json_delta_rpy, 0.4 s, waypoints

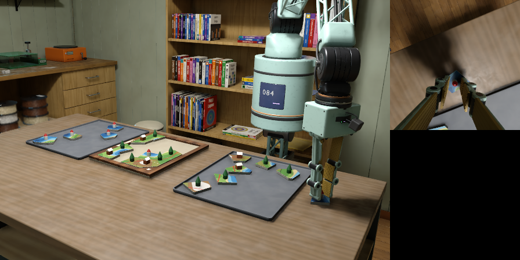R 830 435 837, 0 0 -100, 87 -50 0, 29. Camera 1838 663 1298, -81 -51 -29, -54 84 2

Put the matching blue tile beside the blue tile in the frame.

{"arm": {"position": {"x": 0.0, "y": 0.2, "z": -0.1}, "grip": 0.00}}
